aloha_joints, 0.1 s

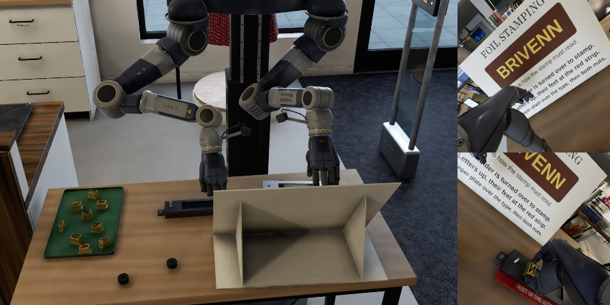R joints 58 60 -116 117 15 -71 75, 417 -141 38, 0 1 -100, 100 3 1, 10, tips 15 29 124, 16 64 125, 7 45 63, -10 42 56, -22 42 51. L joints -75 45 81 112 -33 -78 -24, 472 116 110, 0 -1 -100, -100 0 0, 96, tips 15 12 123, 21 -106 124, 4 -106 125, -13 -107 122, -28 -104 102. Torso joints 638. Base. Camera 1561 -200 927, -84 6 -54, 8 100 -1
[-1.304, 0.785, 1.410, 1.961, -0.576, -1.366, -0.418, 1.00, 0.015, 0.012, 0.123, 0.021, -0.106, 0.124, 0.004, -0.106, 0.125, -0.013, -0.107, 0.122, -0.028, -0.104, 0.102, 1.017, 1.041, -2.022, 2.045, 0.268, -1.235, 1.305, 0.10, 0.015, 0.029, 0.124, 0.016, 0.064, 0.125, 0.007, 0.045, 0.063, -0.010, 0.042, 0.056, -0.022, 0.042, 0.051, 0.638, 0.000, 0.000, 0.000]

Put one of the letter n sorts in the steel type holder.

[-1.304, 0.785, 1.410, 1.962, -0.576, -1.366, -0.418, 1.00, 0.015, 0.012, 0.123, 0.021, -0.106, 0.124, 0.004, -0.106, 0.125, -0.013, -0.107, 0.122, -0.028, -0.104, 0.102, 1.018, 1.039, -2.023, 2.043, 0.266, -1.234, 1.305, 0.00, 0.015, 0.039, 0.121, 0.017, 0.055, 0.123, 0.007, 0.045, 0.063, -0.010, 0.042, 0.056, -0.022, 0.042, 0.051, 0.638, 0.000, 0.000, 0.000]
